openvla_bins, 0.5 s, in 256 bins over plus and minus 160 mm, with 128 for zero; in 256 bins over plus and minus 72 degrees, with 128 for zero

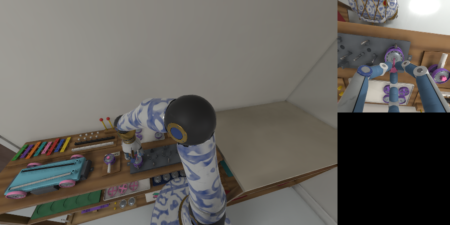R -181 236 619, 0 76 65, -98 -12 14, 12, tips 0 -13 146, 10 6 147, -15 9 146. Base. Camera 1485, 0 -75 -66

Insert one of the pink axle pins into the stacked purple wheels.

128 135 135 128 128 128 0 128 128 128 128 128 128 128 128 128 128 128 128
